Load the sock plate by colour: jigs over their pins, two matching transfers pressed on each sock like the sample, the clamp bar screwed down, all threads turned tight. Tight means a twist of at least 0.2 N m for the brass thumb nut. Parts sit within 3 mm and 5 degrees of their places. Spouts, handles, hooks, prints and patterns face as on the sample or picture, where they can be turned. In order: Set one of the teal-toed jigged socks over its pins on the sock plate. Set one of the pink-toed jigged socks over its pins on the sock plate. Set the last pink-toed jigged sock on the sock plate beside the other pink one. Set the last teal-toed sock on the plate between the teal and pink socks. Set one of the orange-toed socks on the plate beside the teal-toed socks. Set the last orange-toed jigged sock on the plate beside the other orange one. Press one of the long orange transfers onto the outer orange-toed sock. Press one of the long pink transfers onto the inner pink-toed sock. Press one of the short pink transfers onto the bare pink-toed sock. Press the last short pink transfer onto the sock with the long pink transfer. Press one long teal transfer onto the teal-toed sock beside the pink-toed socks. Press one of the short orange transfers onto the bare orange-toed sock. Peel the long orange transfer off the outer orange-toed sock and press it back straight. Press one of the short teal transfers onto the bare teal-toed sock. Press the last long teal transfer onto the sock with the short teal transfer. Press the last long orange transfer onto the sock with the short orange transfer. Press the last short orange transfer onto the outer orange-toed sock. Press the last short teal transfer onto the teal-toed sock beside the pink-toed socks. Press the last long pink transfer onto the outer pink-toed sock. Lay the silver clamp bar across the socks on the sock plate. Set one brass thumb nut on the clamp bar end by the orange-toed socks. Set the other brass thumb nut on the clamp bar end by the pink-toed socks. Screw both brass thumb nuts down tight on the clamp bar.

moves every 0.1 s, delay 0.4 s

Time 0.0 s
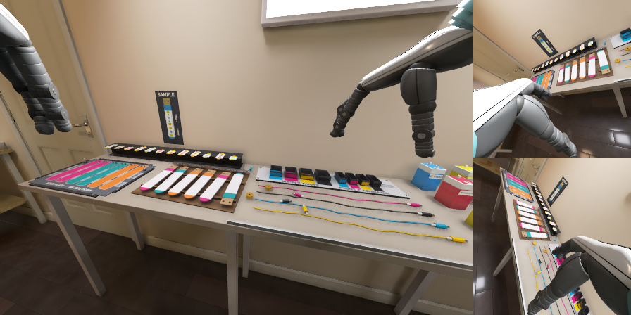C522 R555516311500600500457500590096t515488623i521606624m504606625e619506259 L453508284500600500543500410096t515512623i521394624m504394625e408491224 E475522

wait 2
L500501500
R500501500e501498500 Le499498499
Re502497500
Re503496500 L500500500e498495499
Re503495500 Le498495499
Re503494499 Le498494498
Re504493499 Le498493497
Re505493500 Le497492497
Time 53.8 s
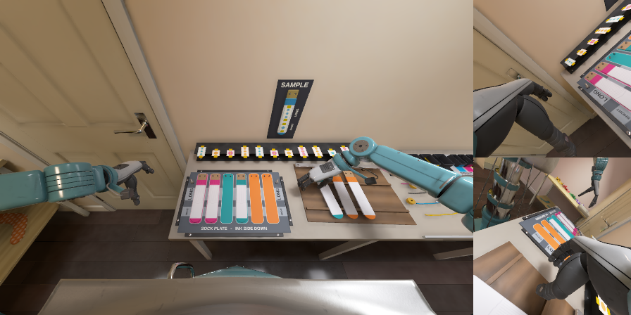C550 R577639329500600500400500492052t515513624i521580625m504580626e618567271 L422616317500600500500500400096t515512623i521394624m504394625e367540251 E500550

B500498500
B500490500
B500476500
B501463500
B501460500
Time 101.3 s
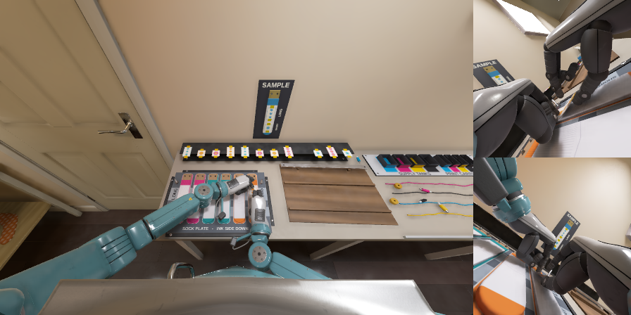C550 R518648323500564577513424564008t515529624i516560625m506544572e575612236 L515652335552580530431560460000t521456580i517449626m506457574e426604265 E500550

R501499500t500504500 Li501509497
R500499499t500506500
R500499498
R500500498 Li502510496
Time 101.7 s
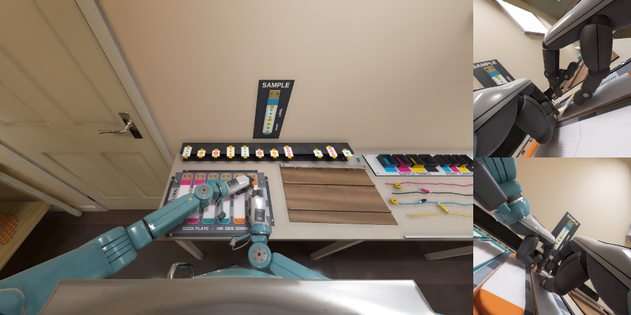C550 R517647322500564577513424564011t515526624i516561625m506544574e575612236 L515652336552580530431560460000t521456580i517449626m506457574e426604265 E500550

R500500498 Li502510496
hold
R500500499
Li501509497
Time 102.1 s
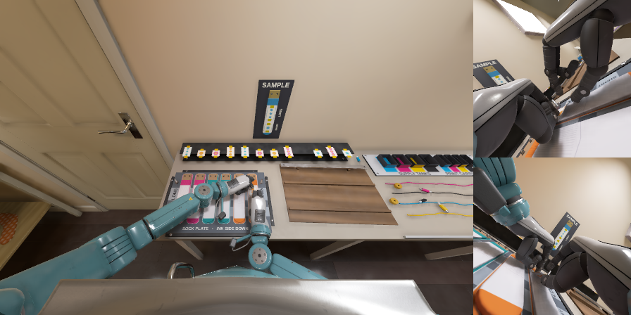C550 R517646321500564577513424564005t516532624i516561625m506544574e575612235 L516652336552580530431560460000t521456580i517450625m506457574e426604265 E500550

hold
Li501511496
Li502512496
L498509500
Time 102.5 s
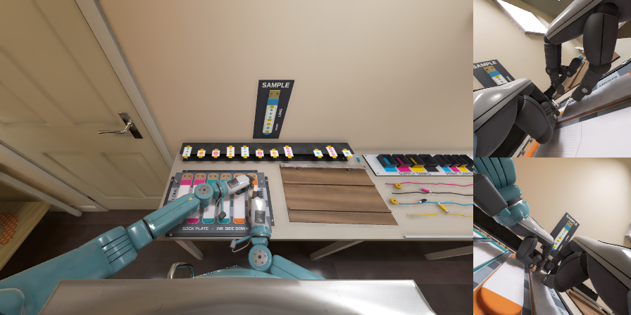C550 R517646321500564577513424564004t516533624i516561625m506544574e576612235 L516652336552580530431560460000t521456580i517450625m506457574e426604265 E500550

hold
Li502511495
Li502512495
hold
hold
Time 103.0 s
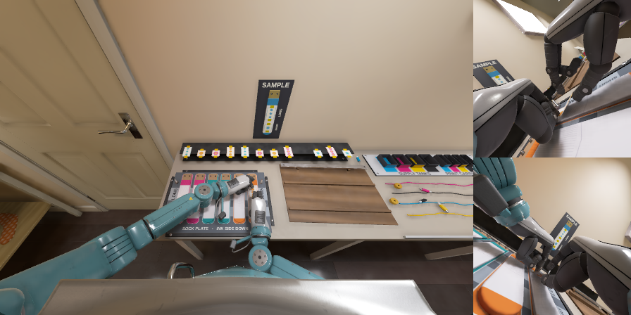C550 R517646321500564577513424564004t516533624i516561625m506544574e576612234 L516652336552580530431560460000t521456580i517451625m506457574e427604265 E500550

Li502513495
R500501502
hold
R500500501
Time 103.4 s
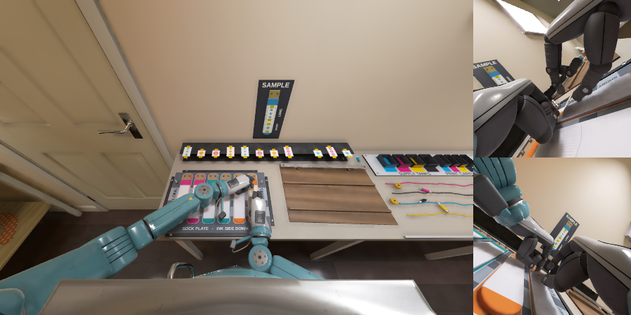C550 R517646321500564577513424564004t516533624i516561625m506544574e576612234 L516652336552580530431560460000t521456580i517451625m506457574e427604265 E500550

hold
hold
R500501500
R500501497
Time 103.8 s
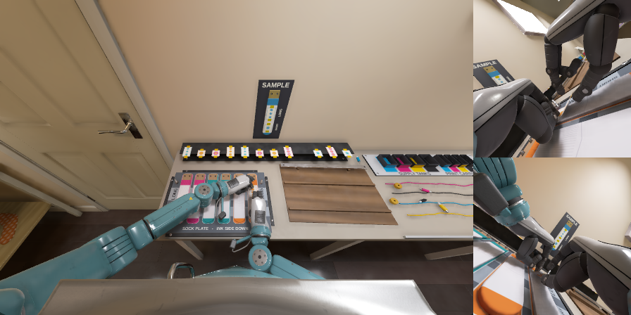C550 R517646321500564577513424564004t516533624i516561625m506544574e575612235 L516652336552580530431560460000t521456580i517452624m506457574e427604265 E500550

R500501494
R502499491t499497500i499503500
R507497489e511497495
R518492490 L498509499
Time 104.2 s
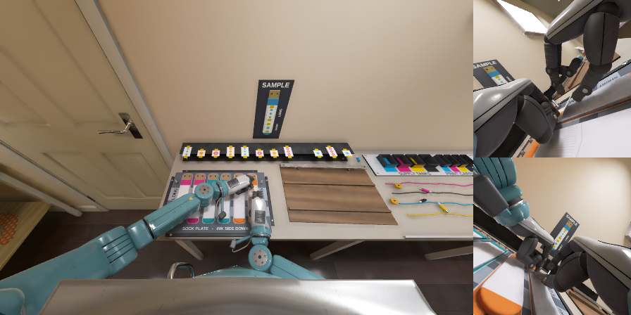C550 R517646321500564577513424564004t516533624i516561625m506544574e575612234 L516652336552580530431560460000t521456580i517452624m506457574e427604266 E500550

R531487495i500502500 L498507500
R541486503500501499500 L499505499
R546488511 L501501497i502510496
R548492519 L501500491
